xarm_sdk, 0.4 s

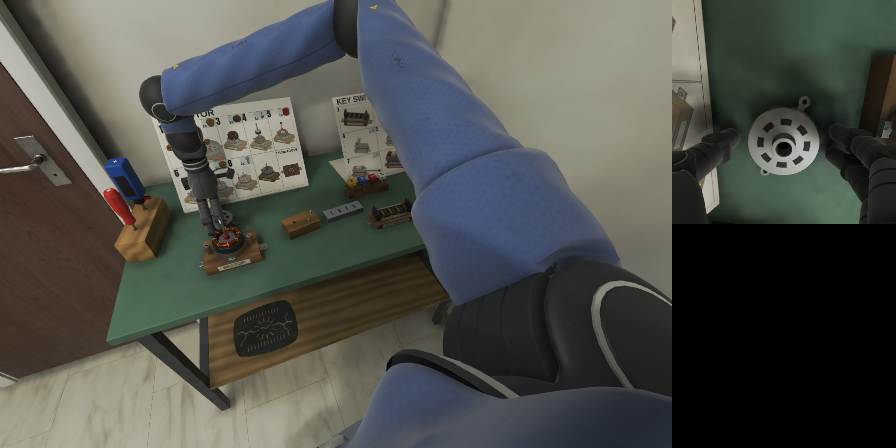R 820 -146 22, -1 0 -100, -95 31 1, 106, tips 0 -65 177, 15 63 178, -15 63 178. Base. Camera 122 -56 570, 57 -45 -69, -62 -79 0
arm.set_servo_cartesian([819.6, -146.1, 22.1, 179.7, -0.1, -108.0])
arm.set_gripper_position(591)
arm.move_thumb(0.0, -65.2, 176.5)
arm.move_index(15.2, 63.2, 178.1)
arm.move_middle(-15.2, 63.1, 178.1)
base.move(0.0, 0.0, 0.0)

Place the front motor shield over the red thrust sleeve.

arm.set_servo_cartesian([819.5, -146.1, 22.2, 179.7, -0.1, -108.0])
arm.set_gripper_position(421)
arm.move_thumb(0.0, -50.2, 176.5)
arm.move_index(15.2, 46.6, 178.1)
arm.move_middle(-15.2, 46.6, 178.1)
base.move(-0.1, -0.1, 0.0)
